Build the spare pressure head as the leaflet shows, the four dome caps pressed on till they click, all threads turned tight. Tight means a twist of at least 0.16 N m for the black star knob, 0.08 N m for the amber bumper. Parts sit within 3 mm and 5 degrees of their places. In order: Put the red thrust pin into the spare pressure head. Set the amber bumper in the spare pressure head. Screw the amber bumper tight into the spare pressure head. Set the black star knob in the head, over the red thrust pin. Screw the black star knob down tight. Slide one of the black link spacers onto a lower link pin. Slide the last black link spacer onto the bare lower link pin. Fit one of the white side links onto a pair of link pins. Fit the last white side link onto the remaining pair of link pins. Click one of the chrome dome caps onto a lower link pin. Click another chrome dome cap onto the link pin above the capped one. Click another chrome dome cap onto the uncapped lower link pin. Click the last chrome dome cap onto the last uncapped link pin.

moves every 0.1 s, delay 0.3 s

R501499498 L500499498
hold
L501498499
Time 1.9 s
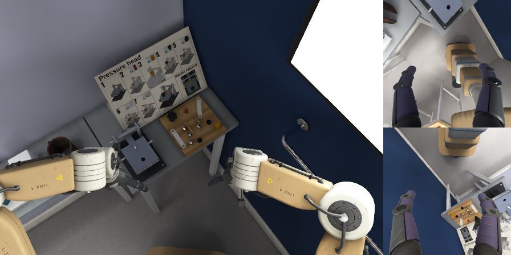C565 R533738316500600500401500510126t500426646i500574647e572649281 L446730314500600500599500490126t500575646i500426647e400645289

R500499499
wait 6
B502501503
B507504512
B515508525
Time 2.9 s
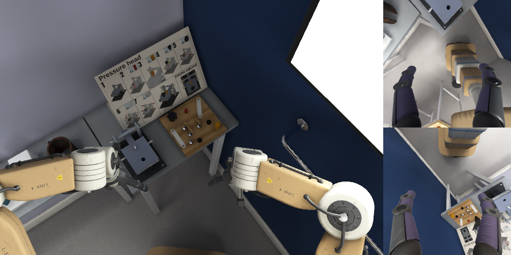C565 R533738316500600500401500510126t500426646i500574647e572649281 L447730315500600500599500490126t500575646i500426647e400645289

B522511537
R498499501 B527515547
B533518556
B537521563
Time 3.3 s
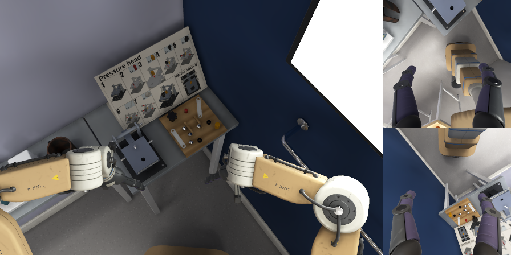C565 R529738320500600500400500507126t500426646i500574647e569649288 L443730315500600500600500493126t500575646i500426647e396645289

B539522566
B539523566
B539523568
B537522565
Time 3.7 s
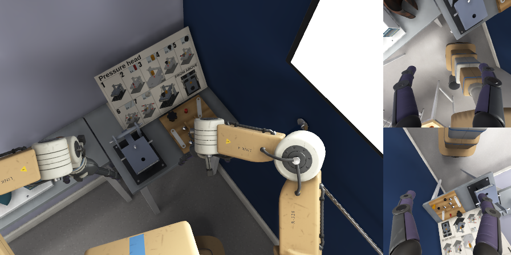C565 R506738339500600500400500491126t500426646i500574647e551649313 L422730321500600500600500509126t500575646i500426647e381645287

B533519558
B529516549
B523512538
B517509528
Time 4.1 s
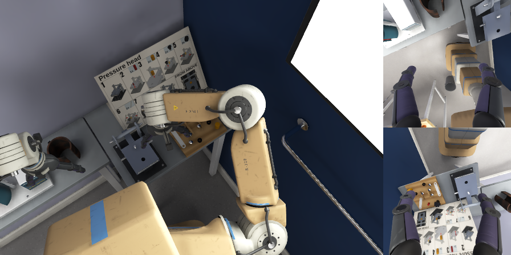C565 R475738356500600500404500472126t500426646i500574647e525649339 L396730322500600500596500528126t500575646i500426647e362645281

B509505516
hold
hold
hold
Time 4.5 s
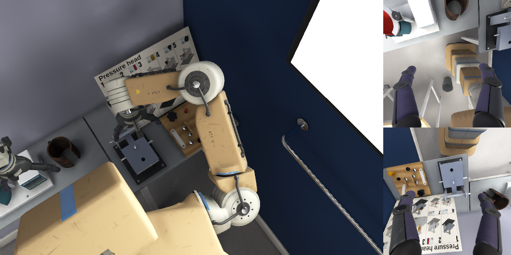C565 R454738364500600500408500461126t500426646i500574647e506649353 L379730321500600500592500540126t500575646i500426647e351645276

hold
hold
hold
hold
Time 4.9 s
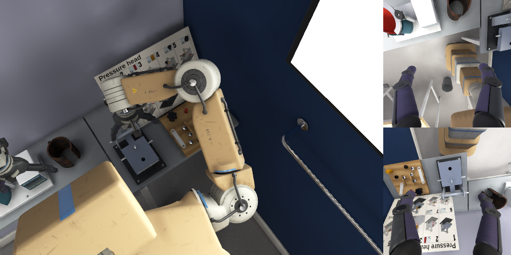C565 R453738364500600500408500460126t500426646i500574647e504649353 L379730320500600500591500540126t500575646i500426647e350645275

hold
R502500499 L501500499
R501505499e499515505 L501505499e497513504
R501512499e499527509 L501512499e495524506
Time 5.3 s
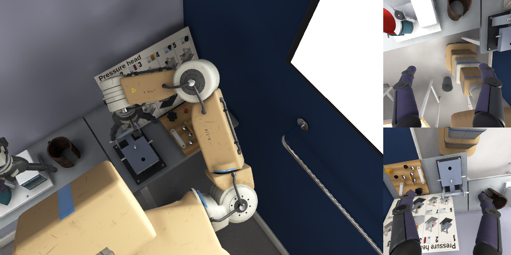C565 R452738364500600500408500460126t500426646i500574647e504649353 L378730320500600500591500540126t500575646i500426647e350645275

R501519500e499533509 L501518499e495531507
R501524499e499536509 L501523499e495533507
R501525499e498536508 L501525499e495534507
R501521499e498531506 L501522499e497530506
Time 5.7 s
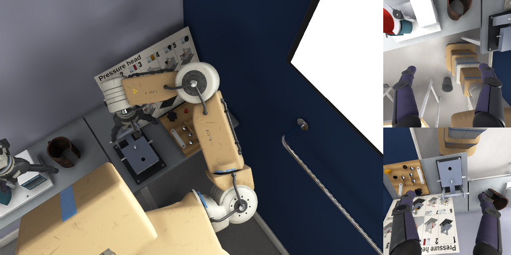C565 R453741364500600500408500460126t500426646i500574647e505654355 L378733320500600500591500540126t500575646i500426647e349650276

R501519498e498528504 L501519499e498527505
R501519498e498528504 L502519499e499526504
R502520499e498528503 L501520499e499527504
R502520500e498528503 L501520499e499527504
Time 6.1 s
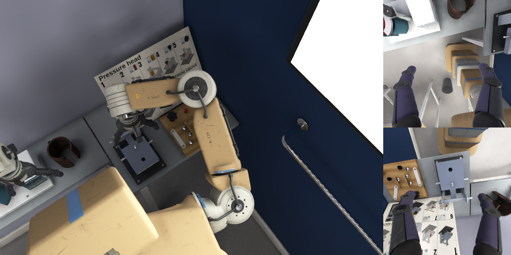C565 R453752364500600500408500460126t500426646i500574647e505669359 L378743320500600500591500540126t500575646i500426647e347663278

R501522499e498530504 L501521499e499527504
R501520499e498528503 L501519499e500524503
R501521499e498526502 L502520499e500523502
R501520499e498524501 L502520498e500522502
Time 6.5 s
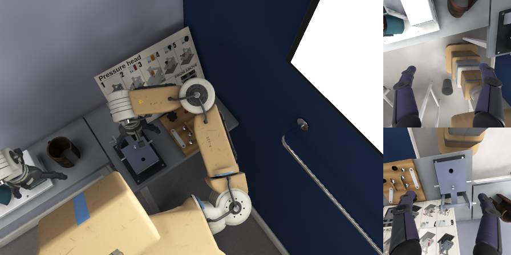C565 R453761364500600500408500460126t500426646i500574647e505680360 L378752320500600500591500540126t500575646i500426647e346675279

R501519498e498523501 L501520498e500522502
R501516499e499520500 L501516499e501520501
R501511499e499515499 L501511499e501516501
hold
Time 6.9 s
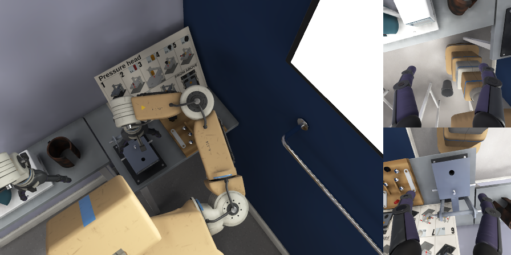C565 R453770364500600500408500460126t500426646i500574647e505691361 L379762320500600500591500540126t500575646i500426647e345684280

hold
hold
hold
hold
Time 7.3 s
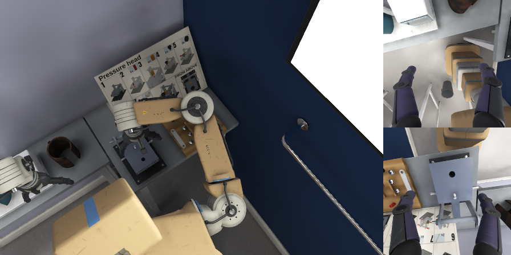C565 R453775364500600500408500460126t500426646i500574647e505697361 L378767320500600500591500540126t500575646i500426647e345691279

R510503508t500504500i500496500e508498501 L510503504499497499500t500496500i500505500e508498508
R520505518500500502500t500512500i500488500e520493502 L520505508498492499500t500488500i500512500e517494515
R532506529501501505500t500512500e537489503 L534498513496482498500t500488500i500512500e529486520
R541506536502503507500t500510499i500490499e549494505 L544489517495473498500t500490500i500511500e539481521
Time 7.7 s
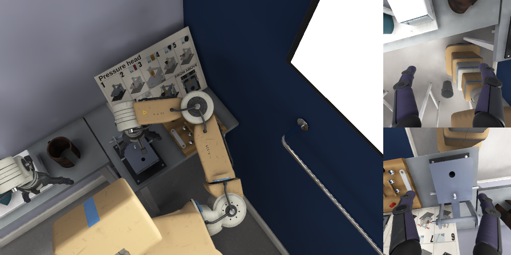C565 R453775364500600500408500460126t500426646i500574647e505697361 L379767320500600500591500541126t500574646i500426647e345690279

R545504540502504509500t500507500i500489500e556504506 L547483518497467500500t500493500i500511500e544478518
R546502541501505510500t500505500i500489500e556511504 L545480519500464502500t500495500i500511500e545479513
R545500542501506508500t500505500i500488500 L538483521503467503500t500495500i500511500e541486513
R543500541500508504500t500506500i500489500 L528489522504474503500t500494499i500511497
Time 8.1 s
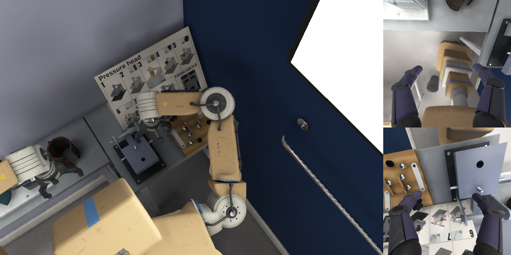C565 R467778378493600502408494462102t500440646i500559647e519694363 L394765326503600494575501566102t500560646i500441647e357685287

R540502543499511498500t500507500i500488500 L516496520503483502500t500493500i500511493
R536505545498513493500t500508500i500488500 L507501515502492501500t500492500i500512487
R525511542497514489500t500508500i500488500 L500502507t500492498i500512487
R513516535497513488500t500508500i500488500 Lt500492494i500511491
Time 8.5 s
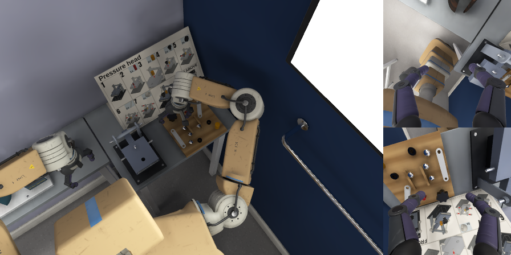C565 R486779396483599503405485472081t500448646i500545647e540698363 L409759336500600498540501592080t500552646i500456645e374678292

R501515524499508491500t500508500i500488500 L499499498t500492491i500510496
R494512512501503495500t500510500i500488500 Lt500489489i500509499
R494507503t500512500i500494500 Lt500489490i500506500
Rt500512500i500496500 Lt500491493
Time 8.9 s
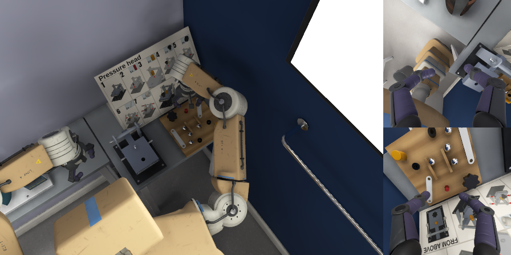C565 R496785413497600499401497490057t500458646i500531647e527702366 L409760339500600499537501593054t500541642i500471631e378679294

Rt500512500 Lt500494497
Rt500505498i500489497 Lt500495499
Rt500504500i500499500 Lt500496500
Lt500496500
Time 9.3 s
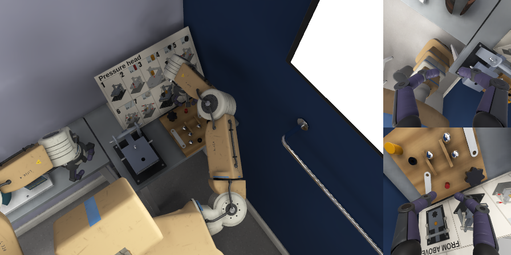C565 R495788415500600500400500491034t500472646i500522647e519706367 L410760339500600499537501593034t500528630i500478631e378679294

R499498497 L499499498
R499498496t500501500 L499498497
hold
R500498496
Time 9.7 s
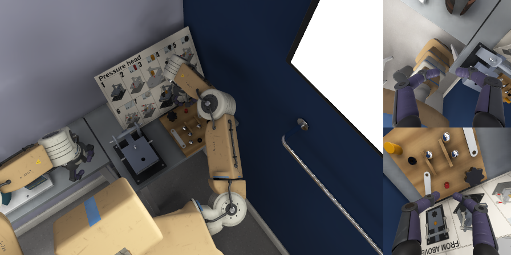C565 R494788415500600500400500491025t500478646i500520647e519705367 L409760339500600499537501593028t500523630i500479631e378679294

R500498497 L499499498
hold
R500501498
R500509498
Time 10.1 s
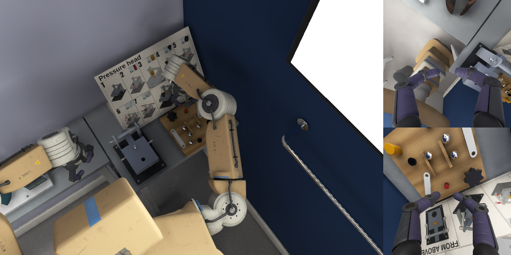C565 R494787415500600500400500491026t500478646i500521647e520705367 L409760339500600499537501593027t500522630i500479631e378679294

R501518498
R501525499
R501527499
R500522498
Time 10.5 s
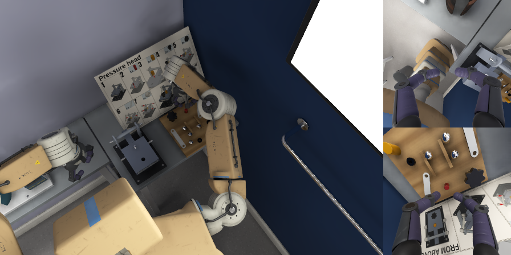C565 R494790415500600500400500491026t500478646i500521647e519706367 L409760339500600499537501593027t500522630i500479631e378679294

R500515497
R500507498
hold
hold
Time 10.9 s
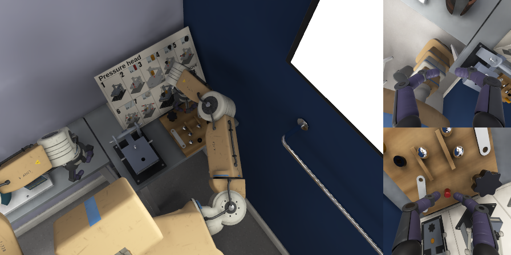C565 R494801415500600500400500491026t500478646i500521647e520713369 L409760339500600499537501593027t500522630i500479631e378679294

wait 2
Rt500507500i500495500
Rt500510500
Rt500505500i500494500
Rt500504500i500494500
Rt500501499i500498499
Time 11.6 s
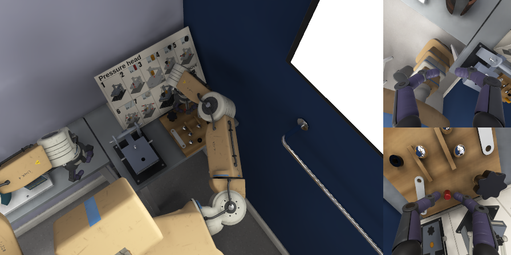C565 R495802415500600500400500491023t500480646i500520647e520714369 L409760339500600499537501593027t500522630i500479631e378679294

Rt500510496i500487494
R500497497t500516493i500478489
R500491497t500518492i500476488
R499483497i500475487
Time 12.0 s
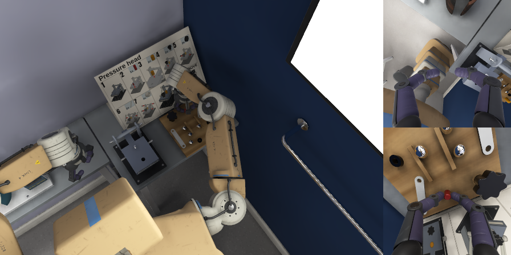C565 R495802415500600500400500491012t500486646i500514647e520714369 L409760339500600499537501593027t500522630i500479631e378679294

R497472495
R493463490499497500500i500475488
R485458479498491500500t500515492i500476488
R477460467498485500500
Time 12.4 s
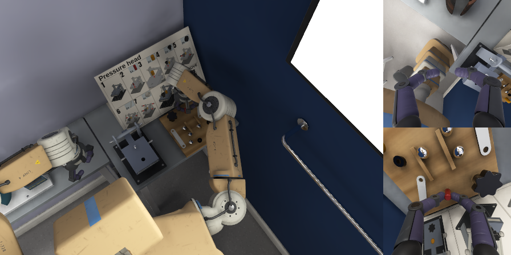C565 R495799415500600500400500491008t500489645i500513646e520712369 L409760339500600499537501593027t500522630i500479631e378679294

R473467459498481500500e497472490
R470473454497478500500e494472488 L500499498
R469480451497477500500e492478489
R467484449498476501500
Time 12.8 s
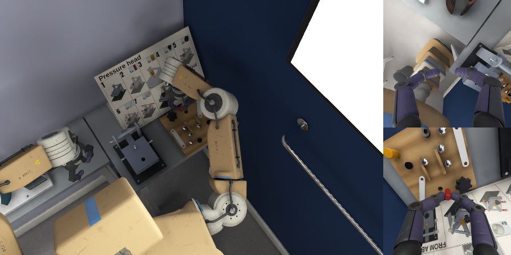C565 R489784408500600499402499480008t500489645i500513646e521702366 L409760339500600499537501593027t500522630i500479631e378679294

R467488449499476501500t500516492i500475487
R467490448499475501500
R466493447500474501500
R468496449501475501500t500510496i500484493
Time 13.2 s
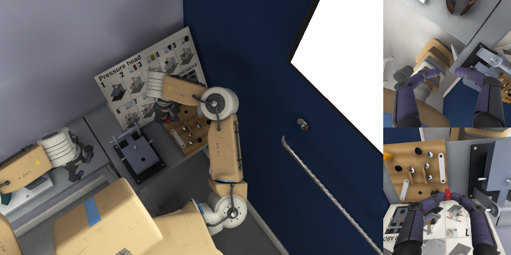C565 R476775389500600496414498449008t500489645i500513646e520692361 L409760339500600499537501593027t500522630i500479631e378679294

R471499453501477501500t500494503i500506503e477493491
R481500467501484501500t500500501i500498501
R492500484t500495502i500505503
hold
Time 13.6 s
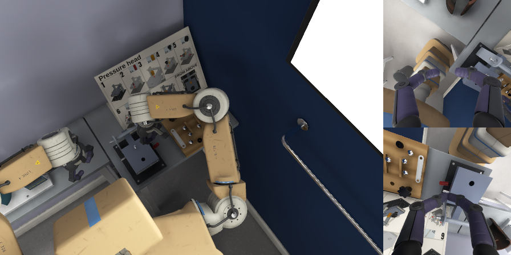C565 R461772368501600498438499421000t500494643i500506643e513688358 L409760339500600499537501593027t500522630i500479631e378679294

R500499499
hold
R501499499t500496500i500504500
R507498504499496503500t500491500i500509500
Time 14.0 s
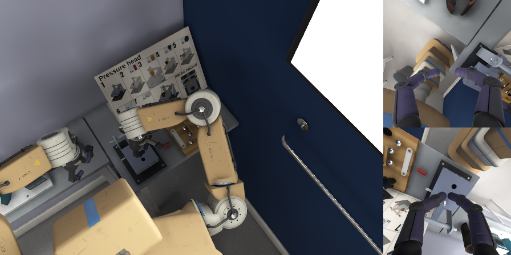C565 R456772359500600499450499413003t500490645i500509646e509686356 L409760339500600499537501593027t500522630i500479631e378679294

R516497511497490507500
R527508521496480513500
R534523529496471518500
R537534531498466520500
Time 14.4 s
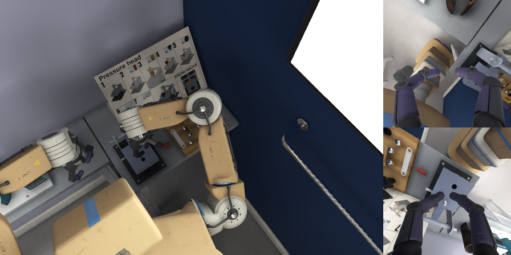C565 R457772360499600498452498412013t500484646i500514647e511686357 L409760339500600499537501593027t500522630i500479631e378679294

R536538530501464520500
R531537527504464518500
R526533523507466515500
R516523516507473511500
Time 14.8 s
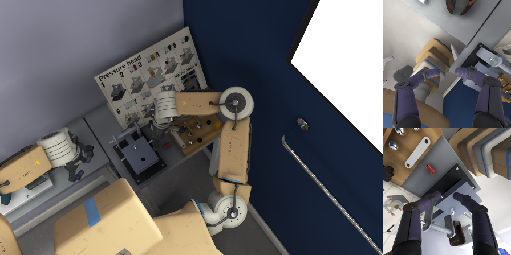C565 R469780371478597489489486402023t500480646i500520647e535696363 L409760339500600499537501593027t500522630i500479631e378679294

R508513508506482508500
R503505503504490504500
hold
hold
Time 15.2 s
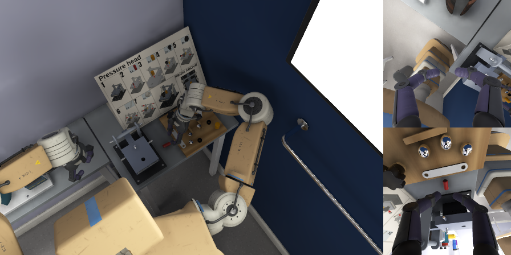C565 R480794381464591481537495407023t500480646i500520647e548708364 L409760339500600499537501593027t500522630i500479631e377679294

R499498499500500500500
hold
R498501498
R495508496
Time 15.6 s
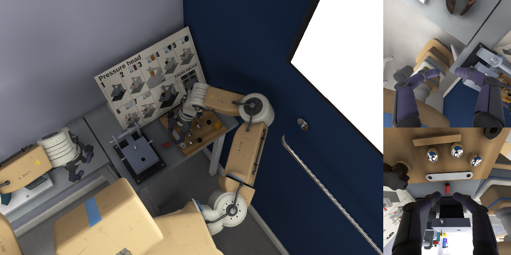C565 R481796382463591481546500411023t500480646i500520647e549709364 L409760339500600499537501593027t500522630i500479631e377679294

R493515494500499500500
R492519494
R492518494
R492516495
